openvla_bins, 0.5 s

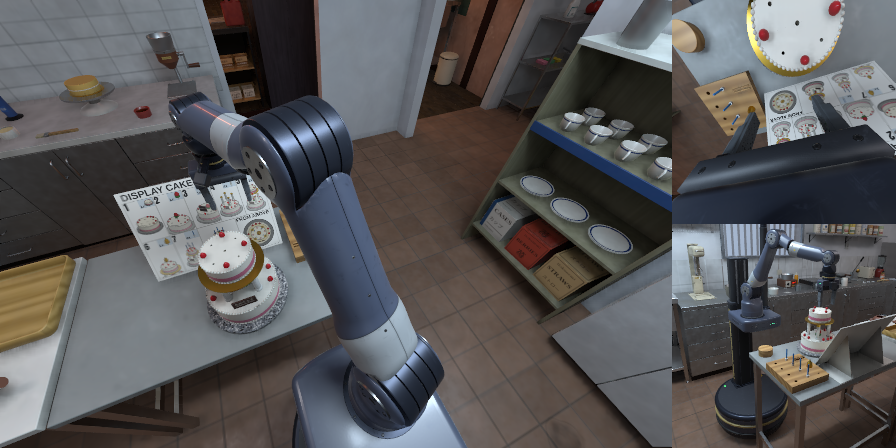R -268 -61 661, 0 65 76, -93 28 -25, 78. Base. Camera 779, 0 -65 -76

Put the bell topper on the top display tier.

138 128 147 128 128 128 106 128 128 128
